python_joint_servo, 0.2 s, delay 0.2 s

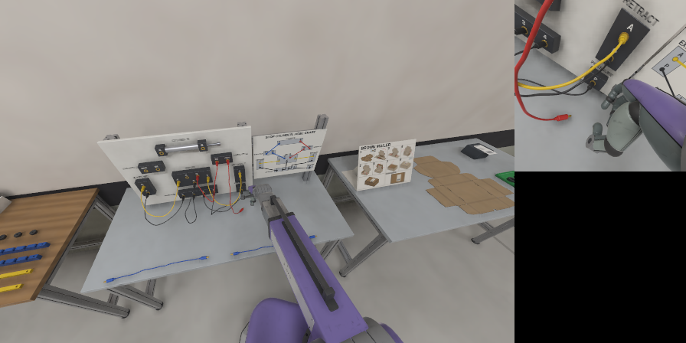R joints -29 77 78 5 -40 6, 609 352 114, -6 13 -99, 92 40 0, 12, tips 17 26 104, 18 70 105, 6 36 87, -9 31 78, -19 32 70. Torso joints 696. Base. Camera 36 190 920, 70 15 -70, 21 -98 0
arm.servo_j([-0.513, 1.345, 0.078, 0.080, -0.691, 0.106])
arm.gripper.move(0.012)
arm.move_thumb(0.017, 0.026, 0.104)
arm.move_index(0.018, 0.070, 0.105)
arm.move_middle(0.006, 0.036, 0.087)
arm.move_ring(-0.009, 0.031, 0.078)
arm.move_little(-0.019, 0.032, 0.070)
torso.move(0.696)
base.move(0.000, 0.000, 0.000)

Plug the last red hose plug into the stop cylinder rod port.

arm.servo_j([-0.458, 1.326, 0.069, 0.345, -0.722, -0.248])
arm.move_index(0.018, 0.069, 0.105)
arm.move_middle(0.006, 0.036, 0.086)
arm.move_ring(-0.009, 0.031, 0.077)
arm.move_little(-0.018, 0.033, 0.070)
